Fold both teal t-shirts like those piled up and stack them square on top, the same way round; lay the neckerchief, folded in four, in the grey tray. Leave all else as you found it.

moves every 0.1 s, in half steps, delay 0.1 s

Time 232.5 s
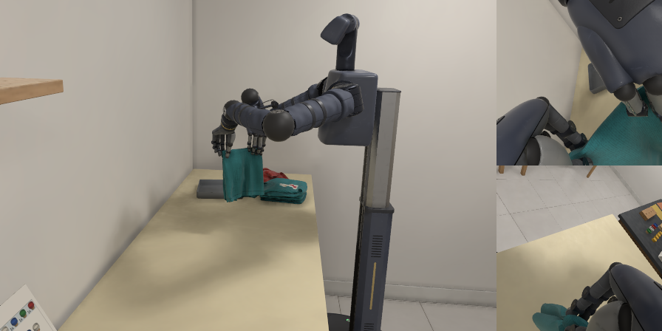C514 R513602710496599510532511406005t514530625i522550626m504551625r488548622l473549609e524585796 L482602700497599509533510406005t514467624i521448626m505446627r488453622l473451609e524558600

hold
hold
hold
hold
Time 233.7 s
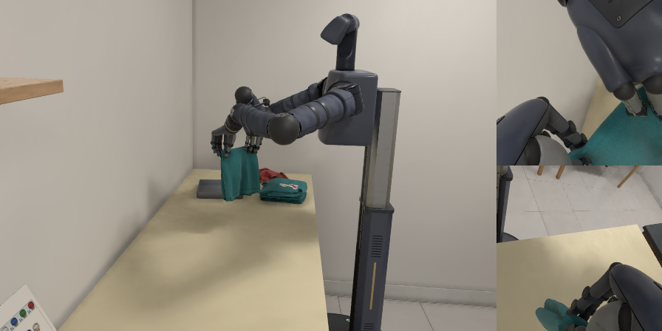C514 R508602717489598516553519418005t515530625i522550626m504551625r488548622l473549609e521580795 L480602699490598516553519417005t513467624i521448626m505446628r488453622l473451609e528560597

R478500523509472506500e487470504 L496500497507472507500
R475498524509470508500e484460507 L498498500509472508500
R473498526509470508500e486462508 L498498500509470508500
R473498524507470507500e489464506 L500498500506468509500
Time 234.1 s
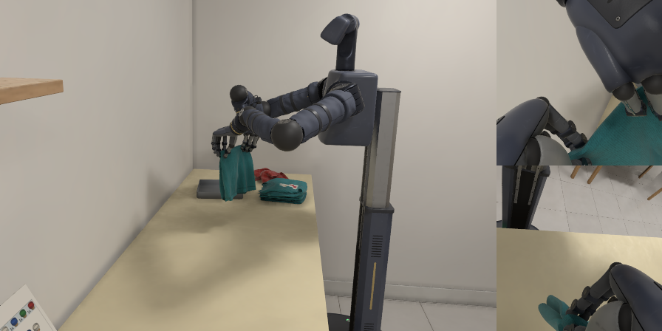C514 R502602722480596519568527432005t516530625i522550626m504551625r488547622l473549609e519574796 L479602698481596519568527432005t512466624i521448626m505446628r488453622l473451609e530564596

R472500523506470509500e490458510 L500498500506468509500
R472500523506470509500e490454510 L500500502506470509500
R472498523506470509500e491458506 L500500502506470511500
R472498521506470511500e495468507 L501500504506470511500
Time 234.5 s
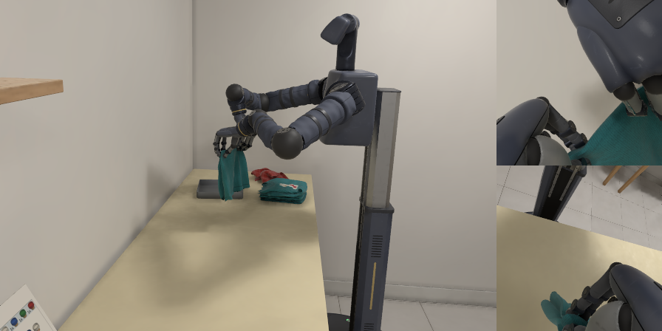C514 R496602727470594518580535451005t516530625i522550626m504550624r488547622l473549609e516565797 L478602698470594518580535451004t511466624i521448626m505446628r488453622l473451609e531571598

R472498519504472511500 L503500505504470511500
R473500518505472509500 L503498507503472509500
R473498518505474509500 L503498507503474509500
R475498516503476509500e499478508 L503498507502474511500e484526536
